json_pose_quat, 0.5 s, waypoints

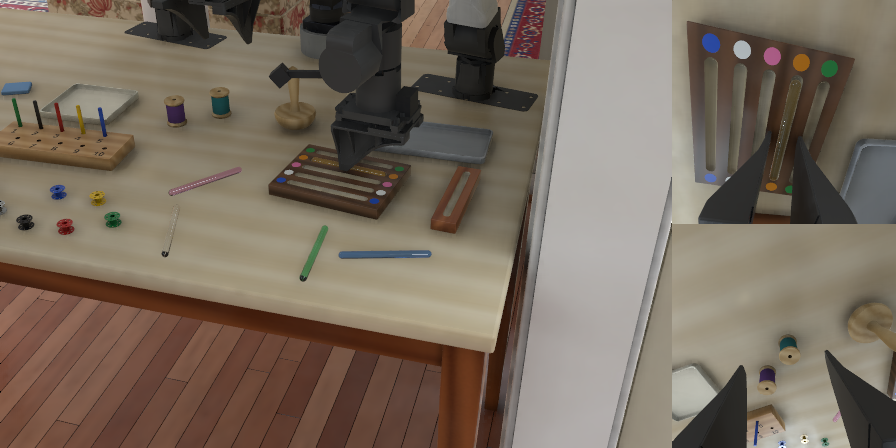R 261 -34 896, 8 5 -100, -4 100 5, 75. L 389 238 810, 0 1 -100, -100 -5 0, 25. Camera 1263 689 1366, -73 -39 -56, -46 89 -2
{"right": {"position": [0.261, -0.034, 0.896], "rotation": [0.041, -0.017, 0.999, 0.026], "gripper": 0.075}, "left": {"position": [0.389, 0.238, 0.810], "rotation": [0.002, -0.724, 0.690, 0.003], "gripper": 0.025}}

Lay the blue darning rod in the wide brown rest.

{"left": {"position": [0.391, 0.239, 0.820], "rotation": [0.000, -0.723, 0.691, 0.005]}}
